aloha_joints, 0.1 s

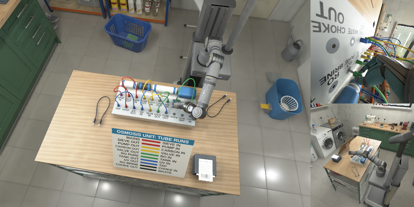R joints 1 59 -12 59 -42 97 59, 463 -197 80, -80 -14 -59, 17 -99 0, 3, tips 14 28 104, 13 49 106, 5 38 53. Torso joints 565. Base. Camera 1065 -273 1191, -45 -5 -89, -14 99 2
[0.020, 1.034, -0.207, 1.023, -0.741, 1.691, 1.031, 0.04, 0.014, 0.028, 0.104, 0.013, 0.049, 0.106, 0.005, 0.038, 0.053, 0.565, 0.000, 0.000, 0.000]

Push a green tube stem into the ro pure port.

[0.022, 1.040, -0.207, 1.018, -0.740, 1.689, 1.032, 0.00, 0.014, 0.039, 0.100, 0.015, 0.038, 0.102, 0.005, 0.038, 0.053, 0.565, 0.000, 0.000, 0.000]
